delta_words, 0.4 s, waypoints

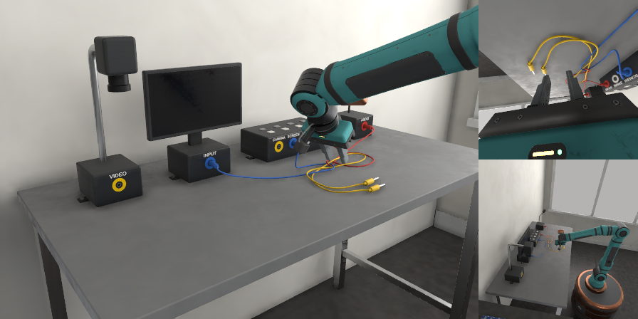R 242 343 1023, 37 80 47, -78 -1 63, 31. Camera 1235, 0 32 95, 100 1 0

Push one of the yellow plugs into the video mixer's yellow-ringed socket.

R right 93 down 19 near 12 tipnear 1 cw 15
